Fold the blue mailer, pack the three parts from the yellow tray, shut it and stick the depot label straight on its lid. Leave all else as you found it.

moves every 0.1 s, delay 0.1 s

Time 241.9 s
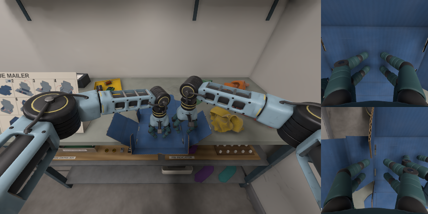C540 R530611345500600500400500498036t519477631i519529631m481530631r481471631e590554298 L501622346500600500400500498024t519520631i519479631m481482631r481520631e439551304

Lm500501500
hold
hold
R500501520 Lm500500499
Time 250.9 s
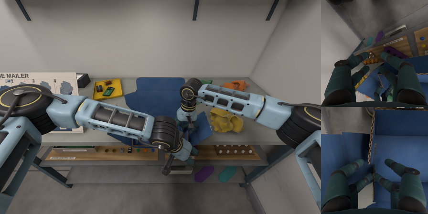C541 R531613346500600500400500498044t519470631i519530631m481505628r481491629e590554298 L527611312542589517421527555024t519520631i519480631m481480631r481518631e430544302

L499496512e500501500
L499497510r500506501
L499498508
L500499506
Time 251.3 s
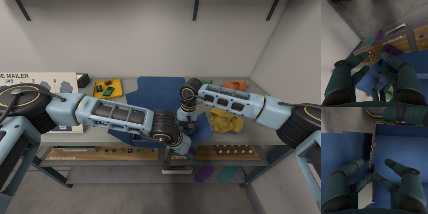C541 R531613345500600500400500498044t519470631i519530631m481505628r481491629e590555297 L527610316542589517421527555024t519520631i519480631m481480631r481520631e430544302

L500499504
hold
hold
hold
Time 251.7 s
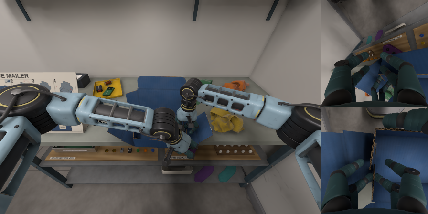C541 R530613345500600500400500498044t519470631i519530631m481505628r481491629e590554297 L527610316542589517421527555024t519520631i519480631m481480631r481521631e430544302

Rt500509500i500493500m500493497
Rt500513501i500492501m500489495
Rt500515500i500488498m500488494 Lr500503500
Rt500515499i500488498m500487493
Rt500517497i500488497 Lr500502500
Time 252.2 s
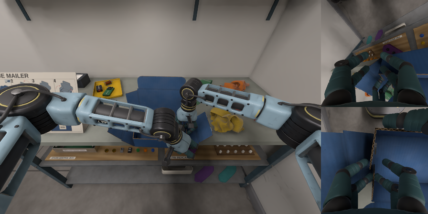C541 R530613345500600500400500498021t519484631i519521631m481505628r481491630e590554297 L527610316542589517421527555024t519520631i519480631m481480631r481521631e430544302

Rt500513497i500489498
Ri500490498
Rt500504498i500490497 Lr500501501
hold
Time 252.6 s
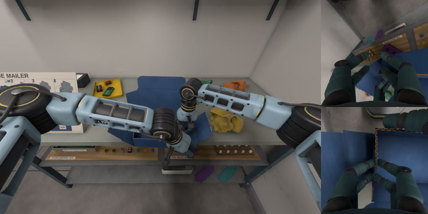C541 R531613345500600500400500498000t519496629i519512629m481505628r481490630e590554297 L527610316542589517421527555024t519520631i519480631m481480631r481521631e430544302

Rm500493497
Rt500506497m500489495
Rt500509495m500487493 Lr500501500
Rt500511494m500487493
Rt500513493
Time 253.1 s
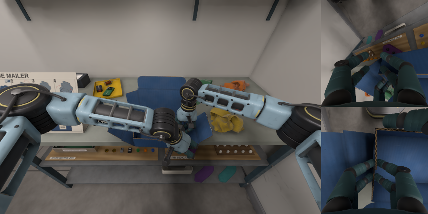C541 R531613345500600500400500498000t519496629i519511629m481505628r481490630e590554297 L527610316542589517421527555024t519520631i519480631m481480631r481521631e430544302

Rt500514492 Lr500501500
hold
Lr500501500
hold
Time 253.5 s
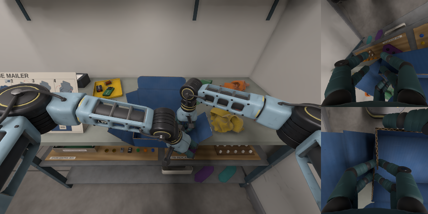C541 R531613345500600500400500498000t519499628i519513630m481504628r481490630e590554297 L527610317542589517421527555024t519520631i519480631m481480631r481520631e430544302

L499499495
L497498488r500501501
L481491485497499498500
L459482487494496495500r500499500
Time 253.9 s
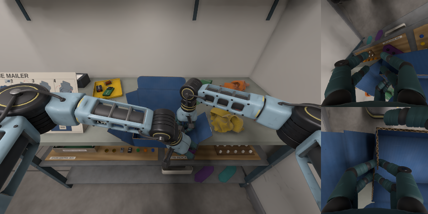C541 R530613345500600500400500498000t519499628i519513630m481504628r481490630e590554297 L526609314542589517421527555024t519520631i519480631m481480631r481521632e428544301

L440477492492495493500
L429477497492495493500e425501463
L426479501492495494500
L426481504492495495500
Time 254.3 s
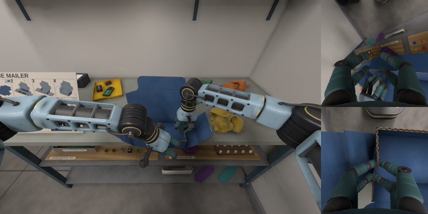C541 R531613345500600500400500498000t519499628i519513630m481504628r481490630e590554297 L505602312549587512420538547024t519520631i519480631m481480631r481520631e405544291

L426483507493496495500
L426485510493496495500
L425488513493496495500
L426489515493496495500
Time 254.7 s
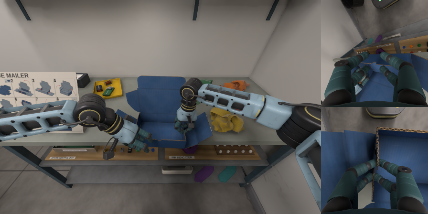C541 R531613345500600500400500498000t519499628i519513630m481504628r481490630e590554298 L481597316553584508421547540024t519520631i519480631m481480631r481520631e386548272

L427491519493495495500
L428493523492495494500
L429497528491495494500
L431500533491494493500
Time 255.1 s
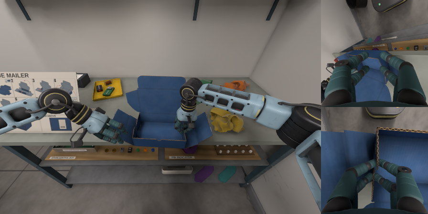C541 R531613345500600500400500498000t519499628i519513630m481504628r481490630e590554298 L457594323559581504423555531024t519520631i519480631m481480631r481520631e379551259

L437506540490493492500e503502507
L445513546488492491500e509503521
L460519546488492490500e515503532
L475523540488492490500
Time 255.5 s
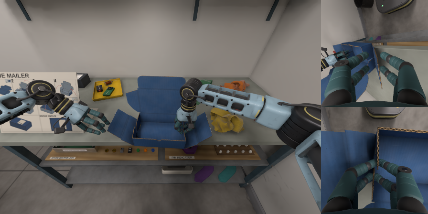C541 R531613345500600500400500498000t519500628i519513630m481504628r481490630e591555298 L439598337567574498427566517024t519520631i519480631m481480631r481520631e381553264

L488522529490492492500
L496519518492493493500
L500513509495495496500
hold
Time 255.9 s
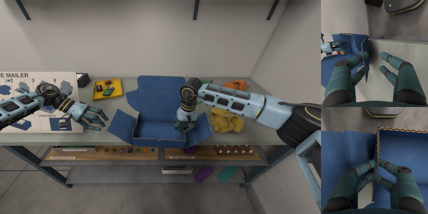C541 R531613345500600500400500498000t519500628i519513630m481504628r481490630e591554297 L436604345574567496433574504024t519520631i519480631m481480631r481520631e385555271

hold
L500500500
hold
hold
L502505501500501500500t500510500i500491500m500490500r500509500
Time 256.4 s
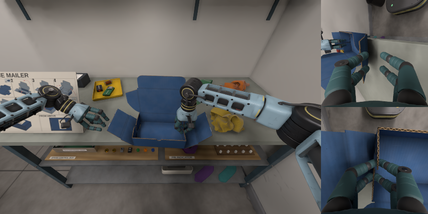C541 R531613345500600500400500498000t519500628i519513630m481504628r481490630e591554297 L435605345574567496433574503024t519520631i519480631m481480631r481520631e386555272

L503511503t500515500i500485500m500485500r500515500
L509516504
L516515503500501500500
L524505503
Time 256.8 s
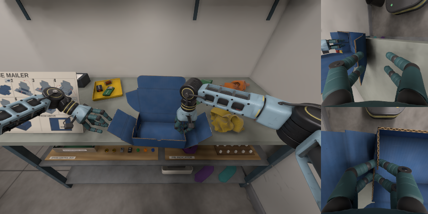C541 R531613345500600500400500498000t519500628i519513630m481504628r481490630e591554297 L438609346574567495433574504051t519534631i519467631m481467632r481534631e387557274

L530492503
L533484504
L535481504
L537484503
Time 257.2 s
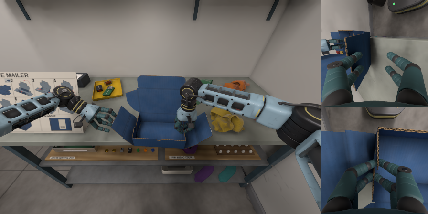C541 R531613345500600500400500498000t519500628i519513630m481504628r481490630e590554297 L448606348574567495433574504053t519535631i519465631m481466631r481535631e389556277

L538488503
L538493502
L538497502
L536500501m500499499
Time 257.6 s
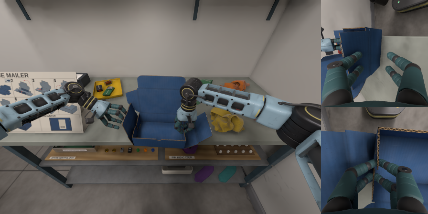C541 R531613345500600500400500498000t519500628i519513630m481504628r481490630e590554297 L460603349574567495433574504053t519535631i519465631m481466631r481535631e392555281

L533502499
L528506498
L525509497m500499500
L521512498501500505500
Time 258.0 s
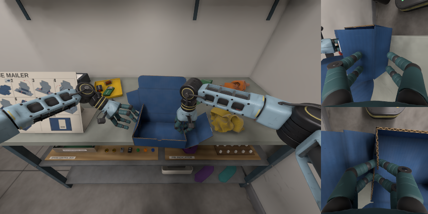C541 R531613345500600500400500498000t519500628i519513630m481504628r481490630e591554297 L470605349574567495433574504053t519535631i519466631m481465631r481535631e395556284

L520514498501500510500
L518514498501500516500i500498500
L516512498502500518500
L510508498502499514500e513486511
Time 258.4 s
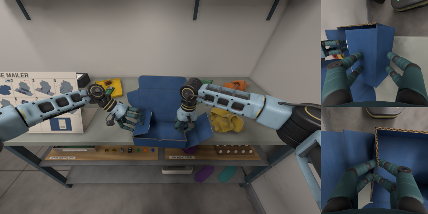C541 R531613345500600500400500498000t519500628i519513630m481504628r481490630e590554297 L475609349564576495424565505053t519535631i519465631m481465631r481535631e399553288

hold
Li500499501
Lm500500501
L500500499500500501500
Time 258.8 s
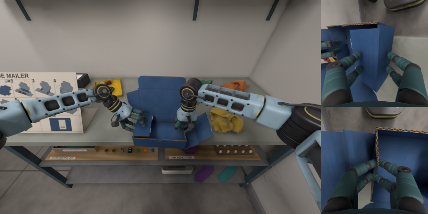C541 R531613345500600500400500498000t519500628i519513630m481504628r481490630e590555297 L476611349559581497420559505055t519535631i519464631m481464631r481535631e401551289

hold
Lm500501500
L503502499500500504500t500495500m500500499r500495500
L506504499500500511500
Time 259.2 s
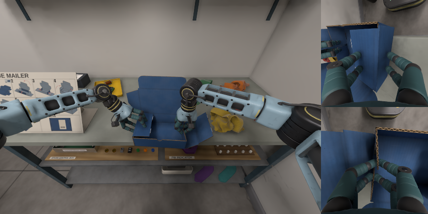C541 R531613345500600500400500498000t519500628i519513630m481504628r481490630e590555297 L476611349558581497419558505054t519534631i519464631m481465631r481534631e401551289

L507507499501500517500t500495500r500495500
L507508498501500521500t500495501r500495500
L505507499502500522500t500496500i500507499m500507500r500493499
L503507499502500522500t500495499i500510498m500510499r500492498
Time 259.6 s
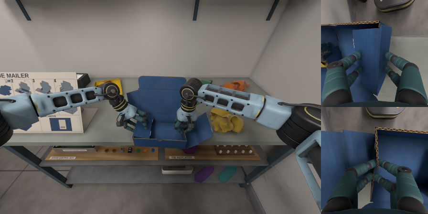C541 R531613345500600500400500498000t519500628i519513630m481504628r481490630e590555297 L477613349540591497409540505048t519529631i519464631m481465630r481529631e407546293

L502507499502500522500t500494498i500512498m500512499r500491498
R500500499 L501508499502500522500i500509499m500509499
L500507499502500522500i500506499
L500507499501500522500i500503500m500504500
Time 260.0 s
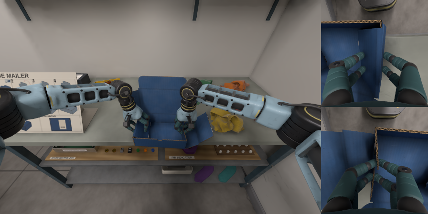C541 R531613345500600500400500498000t519500628i519513630m481504628r481490630e590555298 L477615349517599499402517506036t519524630i519472630m481473630r481524630e416541297

L499505499501500519500t500498500i500502500
L498503500t500498500m500502500
L496501499t500495500i500507499m500507499r500492499
L495500499
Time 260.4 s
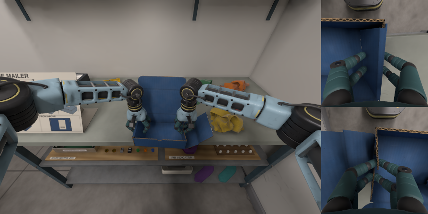C541 R530613345500600500400500498000t519500628i519514630m481504628r481490630e590555298 L476616349500600500400500506031t519522630i519474630m481475630r481521630e422539299

L495499499t500495500i500508499m500508499r500492499
L495498499t500496499i500508498m500509498r500493498
Lt500493499i500510498m500511498r500490498
L498498499t500493498i500511497m500512497r500488496
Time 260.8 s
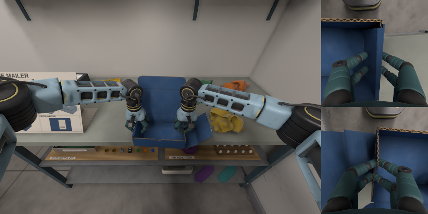C541 R530613345500600500400500498000t519500627i519514630m481504628r481490630e590554297 L475616349500600500400500506022t519517630i519480629m481480630r481517629e422538298

Lt500492498i500511497m500512497r500487496
Lt500492498i500511497m500512497r500487496
Li500512497m500514496r500486495
L500501499t500491497i500513496m500515495r500485494
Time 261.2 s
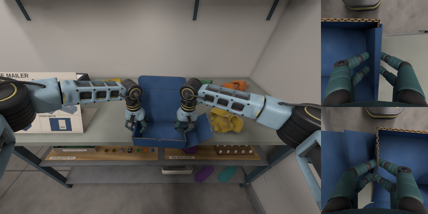C541 R530613345500600500400500498000t519500627i519514630m481504628r481490630e590555297 L475616349500600500400500506017t519515630i519482630m481482630r481515630e421538298

Lt500490496i500514495m500516494r500484493
Li500515494m500516493r500482492
Lt500489495i500516493m500517492r500481491
L500500499t500488495i500517493m500519492r500480491
